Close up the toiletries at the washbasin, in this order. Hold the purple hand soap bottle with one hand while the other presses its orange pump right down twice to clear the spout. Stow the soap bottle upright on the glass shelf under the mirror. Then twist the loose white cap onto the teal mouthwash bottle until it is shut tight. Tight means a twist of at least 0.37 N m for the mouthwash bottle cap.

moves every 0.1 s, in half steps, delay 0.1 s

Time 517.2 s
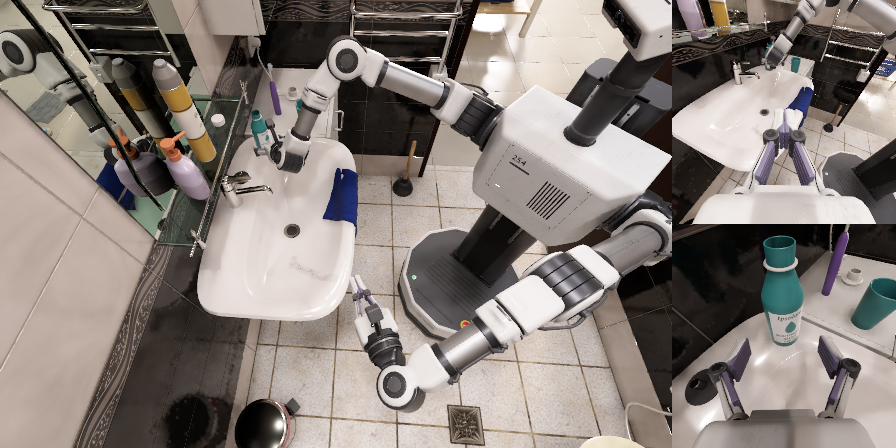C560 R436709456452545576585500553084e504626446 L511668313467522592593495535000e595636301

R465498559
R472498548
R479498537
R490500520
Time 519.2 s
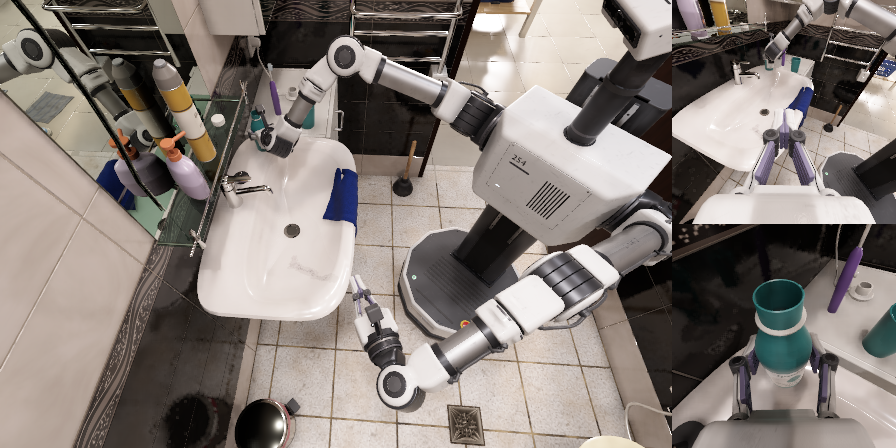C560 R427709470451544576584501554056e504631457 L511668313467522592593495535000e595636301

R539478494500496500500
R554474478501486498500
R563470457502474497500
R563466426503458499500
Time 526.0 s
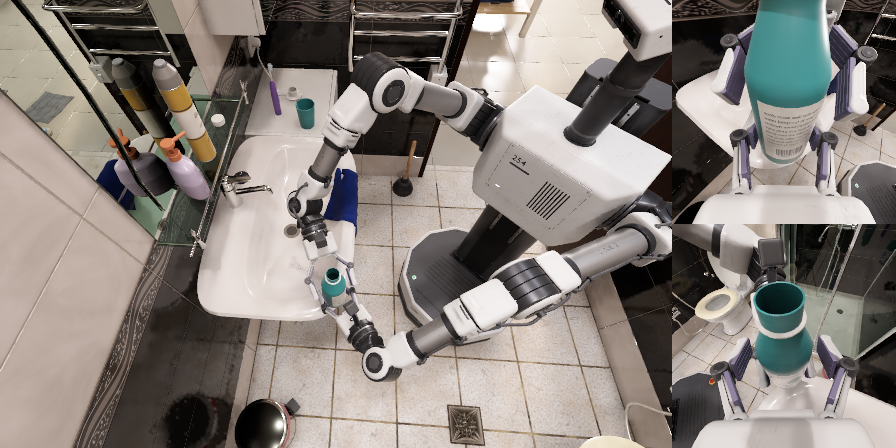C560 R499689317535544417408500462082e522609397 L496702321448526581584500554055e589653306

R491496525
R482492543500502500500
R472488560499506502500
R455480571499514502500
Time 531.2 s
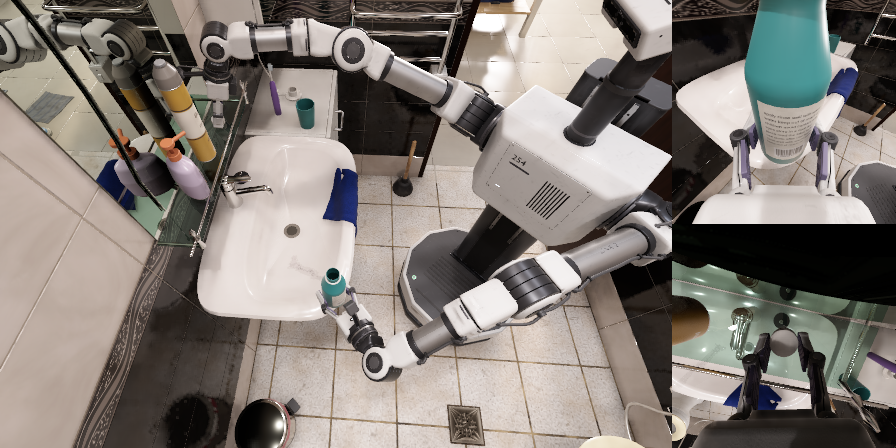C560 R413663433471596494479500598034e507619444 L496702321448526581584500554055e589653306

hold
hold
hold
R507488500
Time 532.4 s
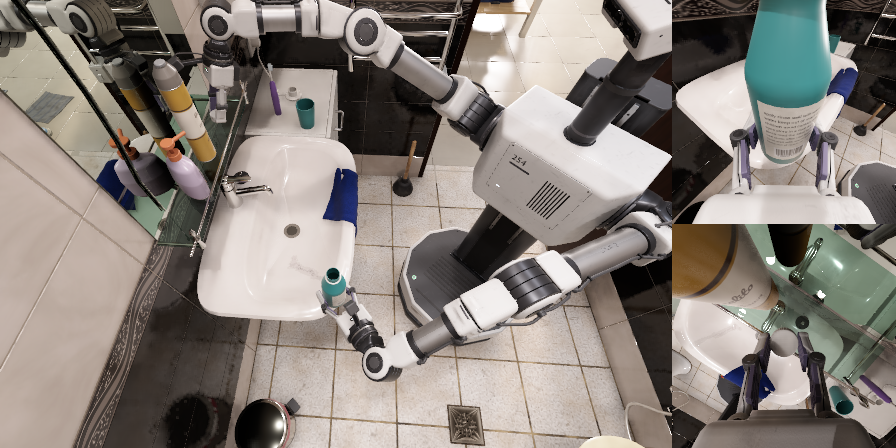C560 R421646419473594478447504585034e513608443 L496701321448526581584500554055e589653306

R588488390493414496500
R591498389496414495500
R594506389497414493500
R592514392500416493500
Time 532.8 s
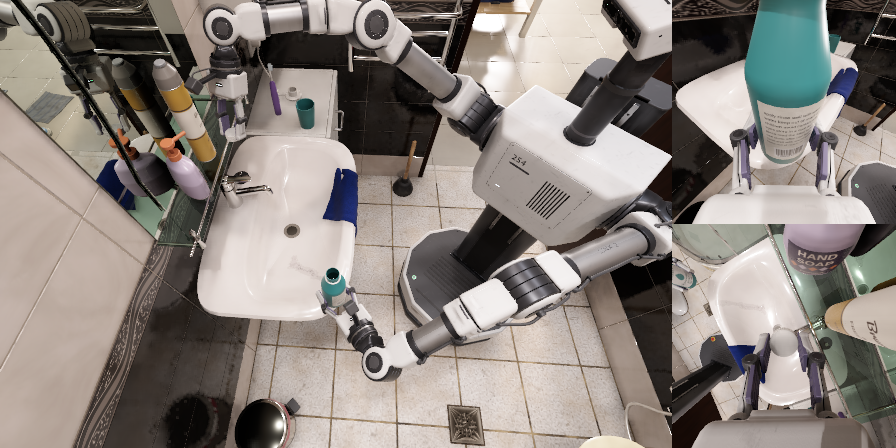C560 R439642395494593463407508537034e517602438 L496702321448526581584500554055e589653306

R590518391503416492500
R588520390503416495500
R586520389504416498500
R586520389504418500500
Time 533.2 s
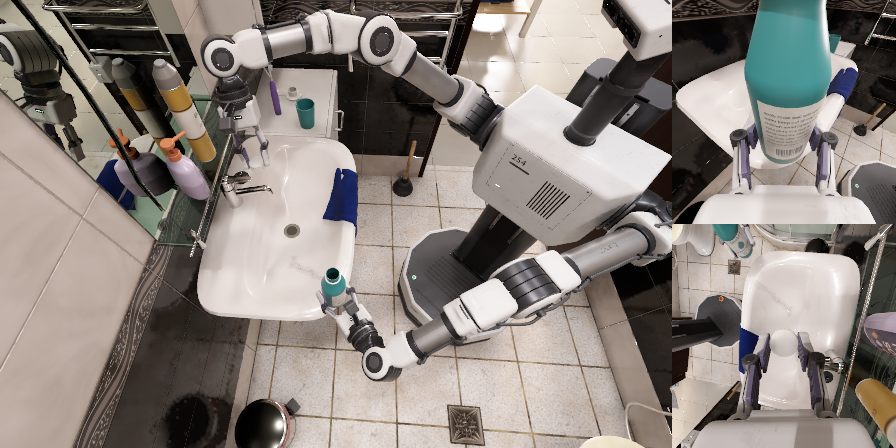C560 R455644374517593467402512482034e518602422 L496702321448526581584500554055e589653306

R584520390505420503500
R582520389504422505500
R579522389501422506500
R581522390498422506500
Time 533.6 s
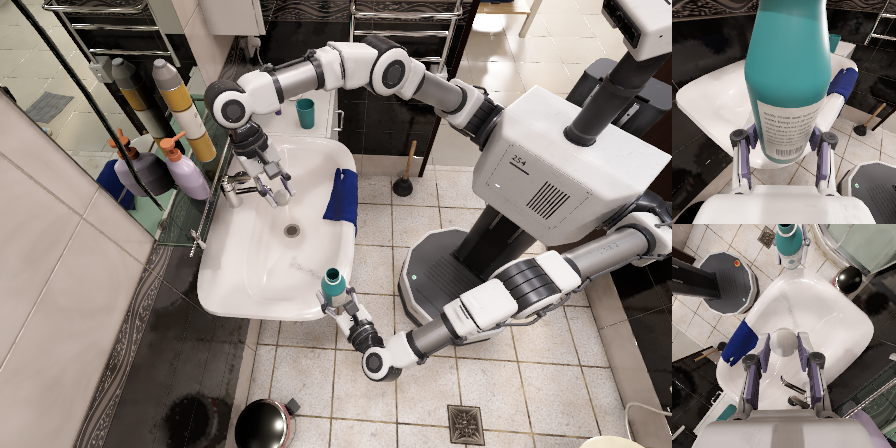C560 R469648355528594482422512439034e522605402 L496702321448526581584500554055e589653306

R583524391494422506500
R584526392490422505500
R582530400488424504500
R571534417487436501500
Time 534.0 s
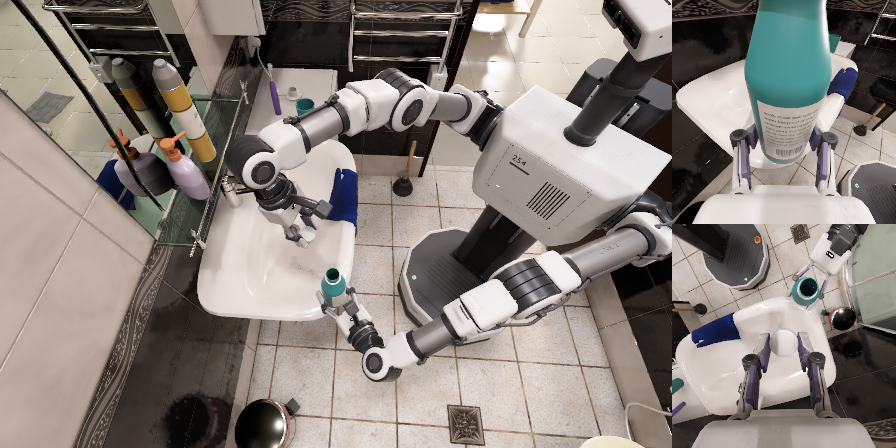C560 R486652331529596498469507405034e530610384 L496702321448526581584500554055e589653306

R555538443490452501500
R534534469494474498500
R515526488496488500500
R506516499
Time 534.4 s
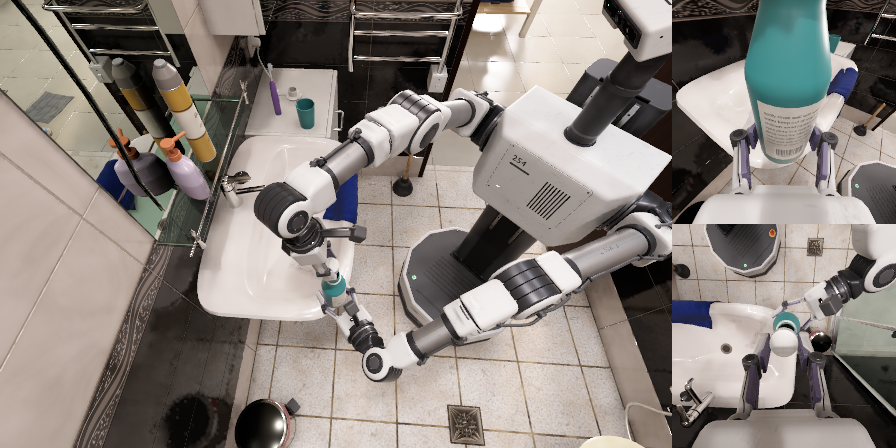C560 R497659319529596502503501400034e536614374 L496702321448526581584500554055e589653306

hold
hold
hold
hold
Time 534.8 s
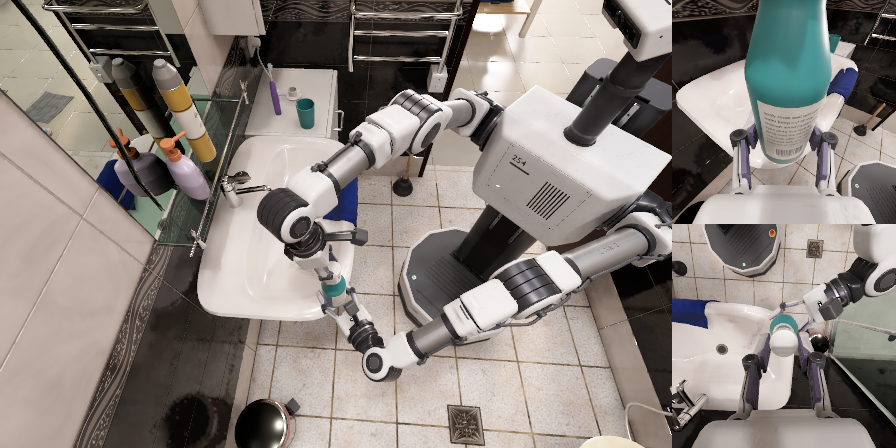C560 R497661318529596501505500400034e536613374 L496702321448526581584500554055e589653306

hold
hold
R501502503
R500502504
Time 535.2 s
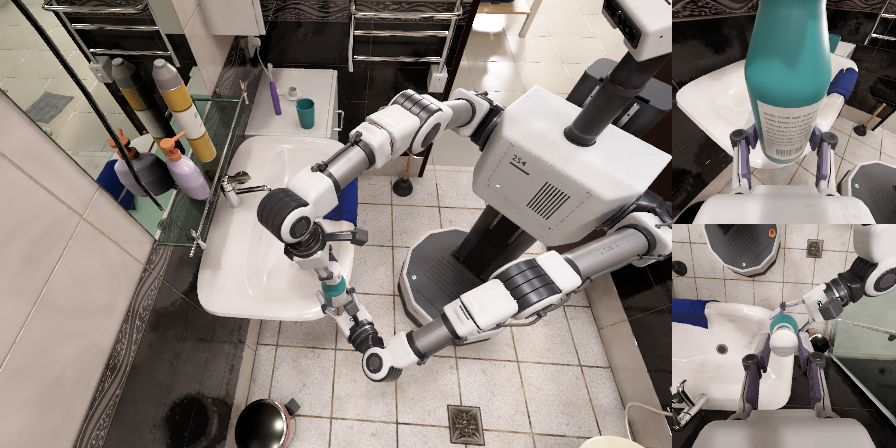C560 R497661318529596501505500400034e536613374 L496702321448526581584500554055e589653306

hold
hold
hold
R506506502
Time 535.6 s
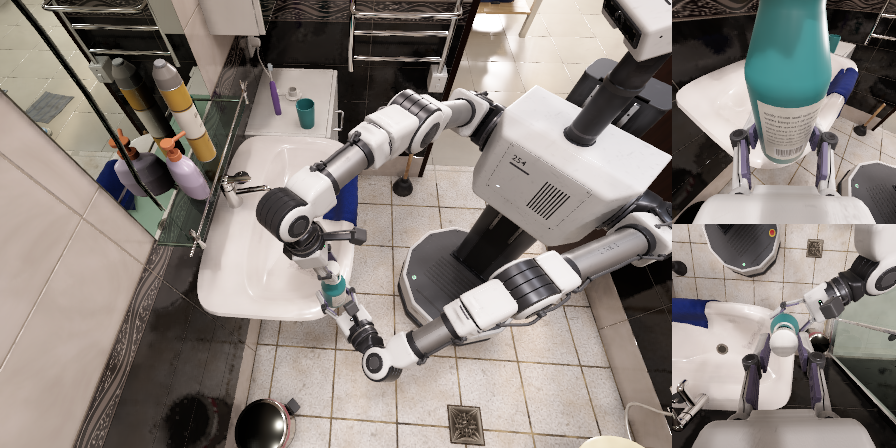C560 R497661319529596501505500400034e536613374 L496702321448526581584500554055e589653306

R506512502
R506514502
R504514500
R503512502
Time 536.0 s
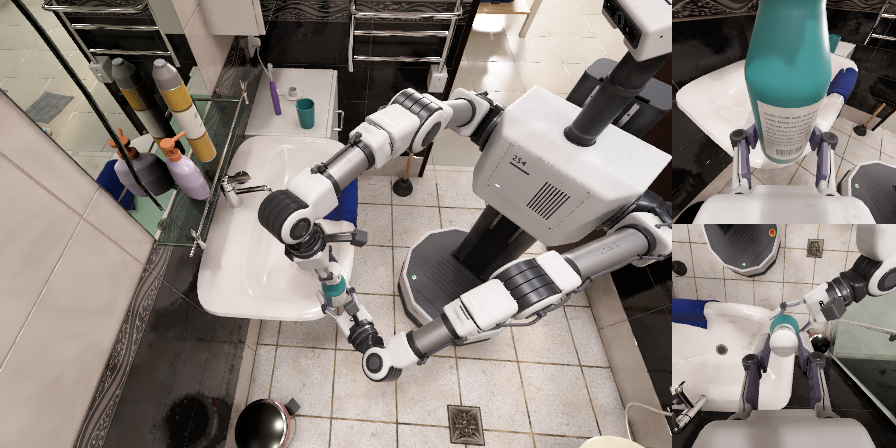C560 R497663319529596501505500400034e536613375 L496702321448526581584500554055e589653306

R503512502
R503510502
R503508502
hold
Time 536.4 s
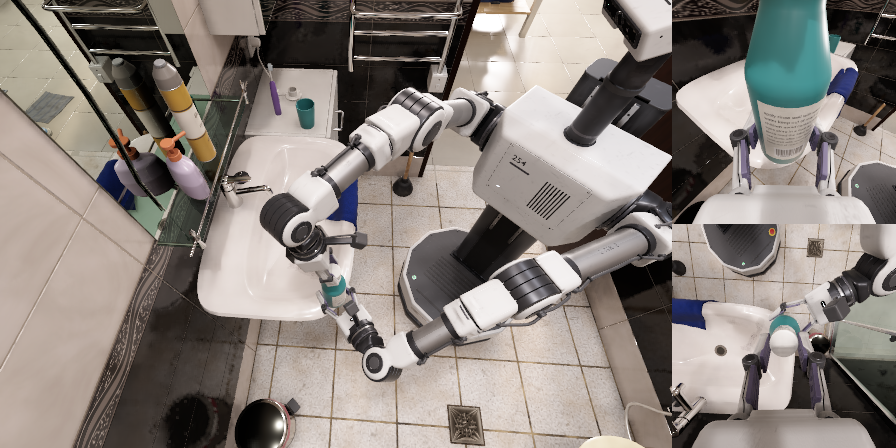C560 R497665319529596501505500400034e537612375 L496702321448526581584500554055e589653306

hold
hold
R502506501
R502512501
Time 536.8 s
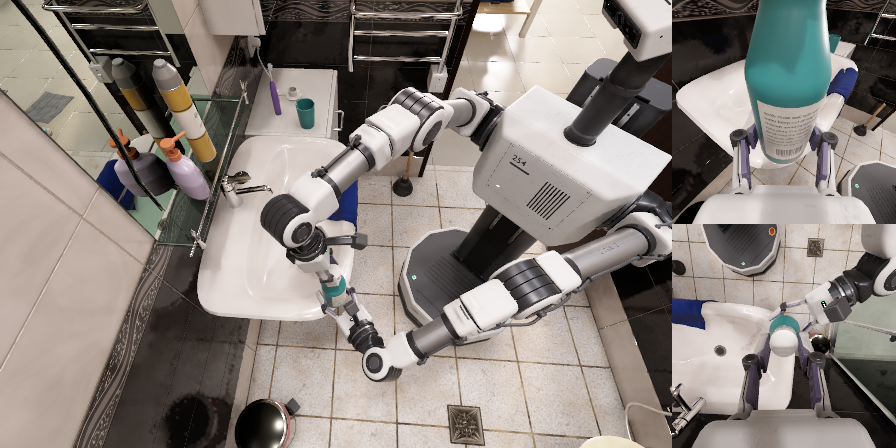C560 R497665319529596501505500400034e537612375 L496702321448526581584500554055e589653306

R502514501
R503510502500504500500
R503506502500526500500
R501504503502552501500 L502498501
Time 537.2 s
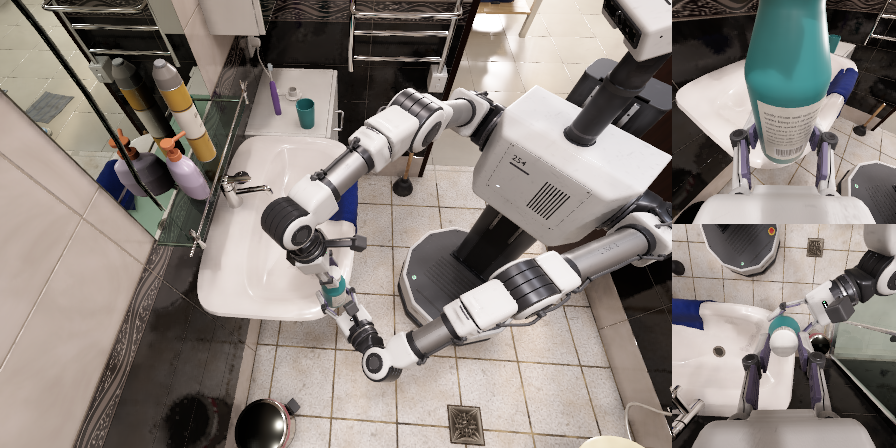C560 R497667318529596501505500400034e536612375 L496702321448526581584500554055e589653306

R500502504500580500500 L500498500
R498502506500598500500 L497498501
R498502506502610501500 L497498501
R498502506502612501500 L497496501
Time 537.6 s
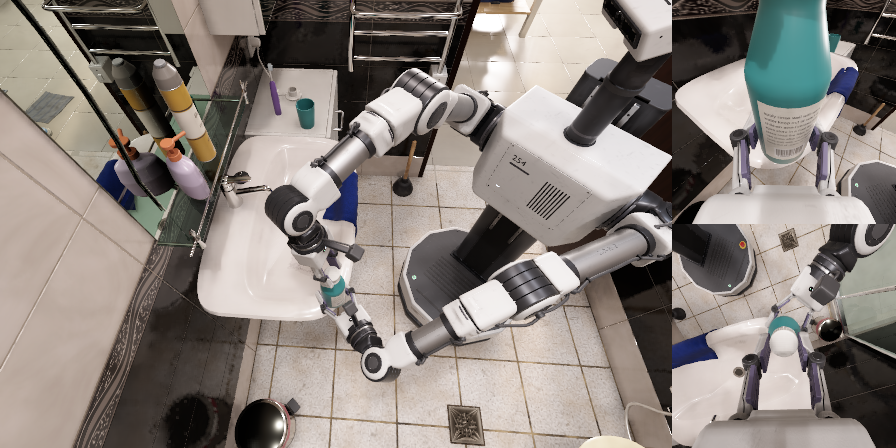C560 R497668319528596490466500406034e539604380 L496702321448526582584500554055e589654306

R500502504502614501500 L496496500
R498502503500614500500 L496498500
R499502502500612500500 L496498500
R499502502501612498500 L496498500
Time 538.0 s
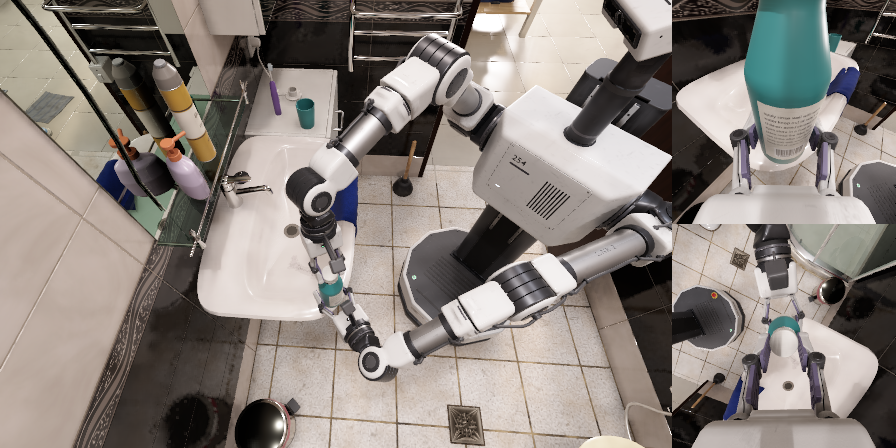C560 R496668319510596472406499465034e546593387 L494702321448526582585500553055e589657306

R502502501501614498500 L497498498
R502502501501614498500 L498498499
R503502499501614498500 L498498499
R503502499501612498500
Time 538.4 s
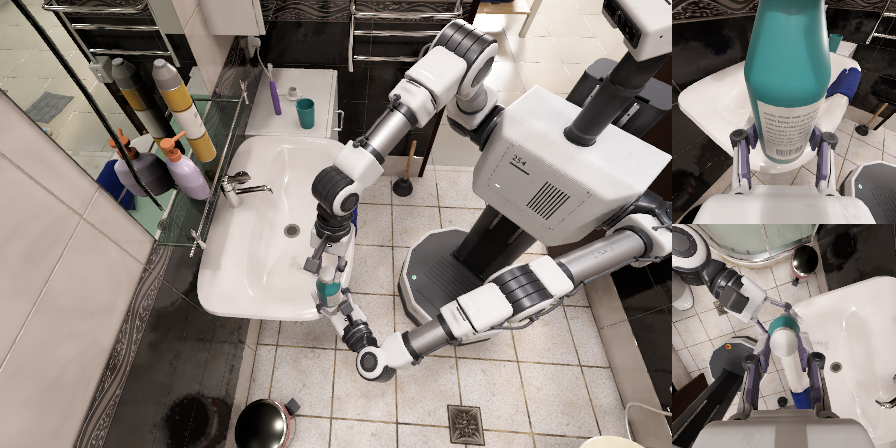C560 R495668319488595473408500540034e555588386 L493702321448526582585501553055e589659306

R506504499501612498500
R506504499501614498500
R506504499501614498500
R506504499501614498500
